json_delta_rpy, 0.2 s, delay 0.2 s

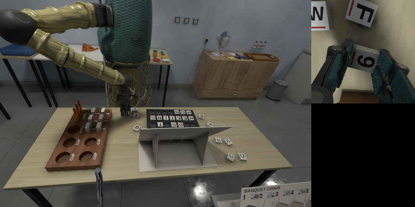R 445 -151 54, 1 0 -100, 85 -53 1, 41. Base. Camera 1205 -333 705, -71 38 -59, 41 91 9

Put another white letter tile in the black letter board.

{"arm": {"position": {"x": 11.1, "y": 49.6, "z": 6.7}, "rotation": {"roll": 0.0, "pitch": 0.1, "yaw": 2.0}, "grip": 0.28}}
